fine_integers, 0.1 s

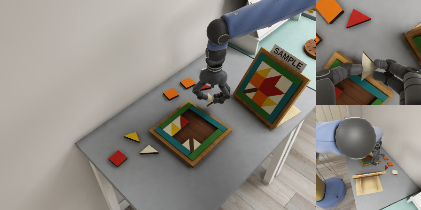R 748 -290 57, 1 0 -100, -80 -60 -1, 21, tips 0 -23 159, 15 20 160, -15 20 160. Base. Camera 203 460 1045, 52 -43 -74, -68 -73 -6
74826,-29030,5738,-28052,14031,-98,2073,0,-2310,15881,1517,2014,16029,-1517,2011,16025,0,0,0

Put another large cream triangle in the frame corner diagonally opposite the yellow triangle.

70597,-24265,5511,-28574,12978,61,606,0,-1946,15755,1517,1705,15911,-1517,1703,15907,-3,2,-2
